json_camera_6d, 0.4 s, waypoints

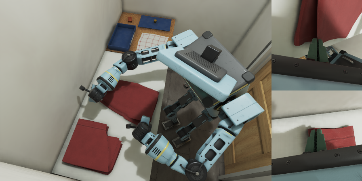R -303 13 1178, -34 -6 94, 22 -98 2, 3. L 66 195 1064, 19 -9 98, 25 -96 -13, 2. Base. Camera 1059, 0 -52 -85
{"right": {"position": [-0.303, 0.013, 1.178], "rotation": [-0.914, -0.213, -0.346, 0.221, -0.975, 0.017], "gripper": 0.003}, "left": {"position": [0.066, 0.195, 1.064], "rotation": [-0.949, -0.272, 0.161, 0.252, -0.959, -0.133], "gripper": 0.002}, "base": [0.000, 0.000, 0.000]}

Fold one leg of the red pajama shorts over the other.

{"right": {"position": [-0.303, 0.016, 1.178], "rotation": [-0.914, -0.214, -0.346, 0.221, -0.975, 0.018], "gripper": 0.001}, "left": {"position": [0.065, 0.199, 1.064], "rotation": [-0.946, -0.279, 0.165, 0.259, -0.957, -0.132], "gripper": 0.000}, "base": [0.000, 0.000, 0.000]}
